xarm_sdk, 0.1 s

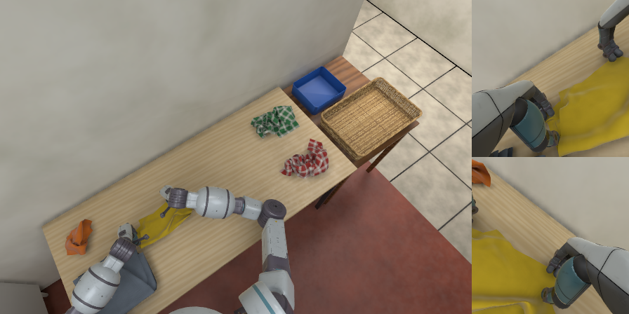R 768 -108 23, -9 -1 -100, 99 12 -9, 34, tips 21 30 153, 30 84 154, 6 85 155. L 712 140 23, -9 -1 -100, -99 -5 9, 35, tips 21 -30 153, 30 -84 155, 6 -86 154. Base. Camera 175 -168 1500, 38 -22 -90, -56 -83 -4
right.set_servo_cartesian([768.3, -107.7, 23.0, -174.6, -0.2, 97.1])
right.set_gripper_position(245)
right.move_thumb(21.2, 30.1, 153.3)
right.move_index(29.9, 84.5, 154.2)
right.move_middle(5.9, 85.2, 154.6)
left.set_servo_cartesian([712.4, 140.0, 23.1, 174.9, -0.2, -87.0])
left.set_gripper_position(248)
left.move_thumb(21.2, -29.9, 153.1)
left.move_index(29.8, -84.4, 154.6)
left.move_middle(5.6, -85.8, 154.4)
base.move(0.0, 0.0, 0.0)

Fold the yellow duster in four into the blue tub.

right.set_servo_cartesian([767.4, -107.6, 20.0, -176.4, -0.4, 97.1])
right.set_gripper_position(253)
right.move_thumb(21.4, 29.9, 153.3)
right.move_index(30.0, 85.4, 154.7)
right.move_middle(5.9, 85.4, 154.7)
left.set_servo_cartesian([711.6, 140.0, 19.1, 177.0, -0.2, -87.0])
left.set_gripper_position(252)
left.move_thumb(21.0, -30.1, 152.6)
left.move_index(29.9, -85.6, 154.1)
left.move_middle(5.9, -85.9, 154.1)
base.move(0.0, 0.1, 0.0)
